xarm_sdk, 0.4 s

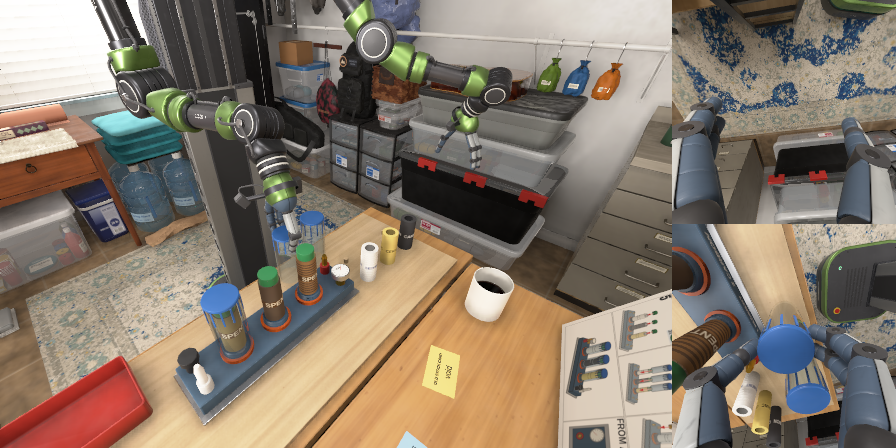R 517 -55 970, 0 0 -100, -100 4 0, 50, tips 0 -33 145, 12 34 147, -12 34 146. L 442 593 970, 0 0 -100, -100 0 0, 126, tips 0 75 145, 12 -74 147, -12 -74 147. Base. Camera 1014 -248 1383, -68 44 -59, 55 84 -1
right.set_servo_cartesian([516.5, -55.4, 969.5, 179.7, 0.2, -92.5])
right.set_gripper_position(334)
right.move_thumb(0.0, -32.8, 144.5)
right.move_index(11.5, 33.9, 146.6)
right.move_middle(-11.5, 34.0, 146.3)
left.set_servo_cartesian([441.8, 593.3, 969.9, 179.9, -0.1, -90.0])
left.set_gripper_position(850)
left.move_thumb(0.0, 75.2, 145.4)
left.move_index(11.5, -74.1, 146.5)
left.move_middle(-11.5, -74.1, 146.5)
base.move(0.0, 0.0, 0.0)

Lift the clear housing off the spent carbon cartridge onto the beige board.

right.set_servo_cartesian([516.6, -55.5, 969.3, 179.8, 0.2, -92.5])
right.set_gripper_position(461)
right.move_thumb(0.0, -43.3, 145.0)
right.move_index(11.5, 42.8, 146.5)
right.move_middle(-11.5, 42.9, 146.3)
